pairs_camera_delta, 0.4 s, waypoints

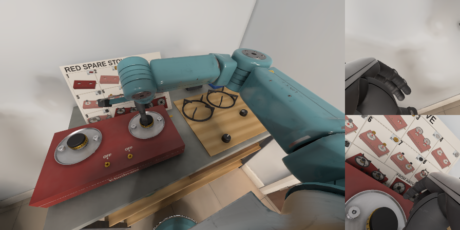R -104 -9 447, -1 70 72, -15 -71 69, 61, tips 16 -4 124, 16 100 125, 7 43 75. L -651 101 278, 0 69 72, 65 55 -53, 22, tips 15 -28 124, 23 -65 125, 7 -65 125. Base. Head -23 46. Camera 1276, 0 -70 -72

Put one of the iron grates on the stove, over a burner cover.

R: position x=+54 y=-21 z=+18 rotation rx=+1.9 ry=+3.1 rz=+3.2 grip=-15 thumb thumb_x=+0 thumb_y=+7 thumb_z=+0 index index_x=+0 index_y=-10 index_z=+0 middle middle_x=+0 middle_y=+0 middle_z=+0 | L: position x=+0 y=+0 z=+0 grip=-1 thumb thumb_x=+1 thumb_y=-1 thumb_z=+0 index index_x=+0 index_y=+0 index_z=+0 middle middle_x=+0 middle_y=+0 middle_z=+0 | base forward=+0 left=+0 turn_left=+0.0 | head pan=+0.1 tilt=+0.0
